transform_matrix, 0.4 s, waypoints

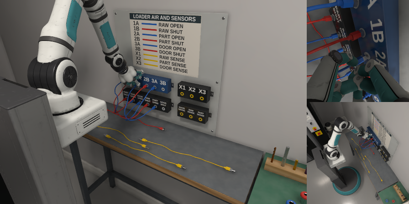R 629 146 1130, 63 5 -78, 32 -93 20, 23, tips 0 -13 139, -14 4 120, 15 22 108, -11 15 147, 20 7 92. Base. Camera -322 -642 1646, 73 51 -46, 56 -83 -4
matrix: 0.709 0.322 0.628 0.629 0.373 -0.926 0.054 0.146 0.599 0.196 -0.777 1.130; gripper: 0.023; thumb: 0.000 -0.013 0.139; index: -0.014 0.004 0.120; middle: 0.015 0.022 0.108; ring: -0.011 0.015 0.147; little: 0.020 0.007 0.092
base: 0.000 0.000 0.000

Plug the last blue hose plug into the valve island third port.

matrix: 0.639 0.207 0.741 0.627 0.310 -0.951 -0.002 0.146 0.704 0.231 -0.672 1.122; index: -0.015 0.005 0.118; middle: 0.016 0.022 0.108; little: 0.020 0.007 0.093
